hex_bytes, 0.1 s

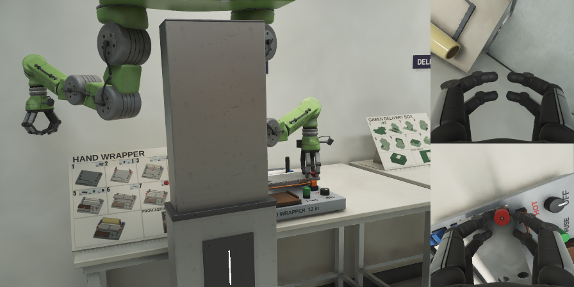R 366 352 1394, 1 100 0, -2 0 -100, 39, tips 19 -28 147, 18 27 147, -18 27 146, -18 -27 146. L -658 150 1339, 0 100 0, -61 0 -79, 14, tips 18 15 131, 18 -15 131, -18 -15 130, -18 15 131. Base. Camera 462, -1 15 99, 100 4 0

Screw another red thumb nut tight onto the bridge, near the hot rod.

80482C8038027FF584B0E800800800800800800800800800800800800800800800800800800E41800800800800800800800800800800800800800800800
